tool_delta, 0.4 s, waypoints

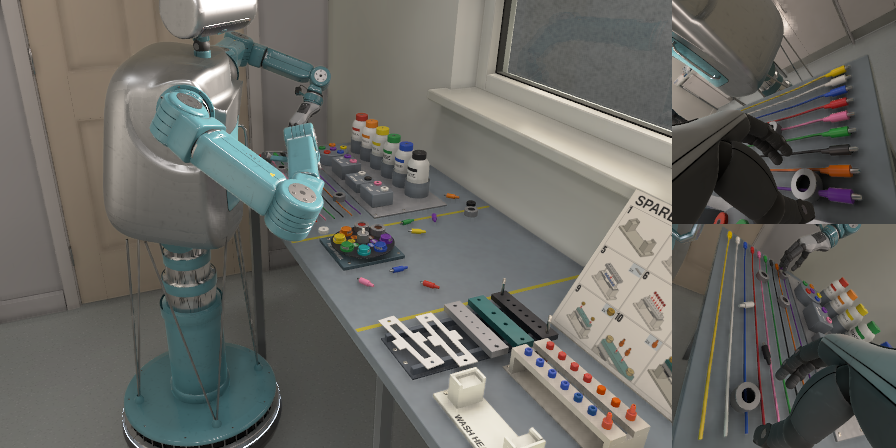R -64 661 1457, 0 100 0, 23 0 97, 55, tips 15 12 125, 24 82 126, 6 82 125. L -110 679 1916, 0 100 0, 48 0 88, 55, tips 15 -12 125, 24 -82 126, 6 -82 125. Base. Camera 725, 1 45 89, 100 -1 0

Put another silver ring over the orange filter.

R521507519500500498501t500500500i500500500m500500500 L500500500500500500499t500500500i500500500m500500500
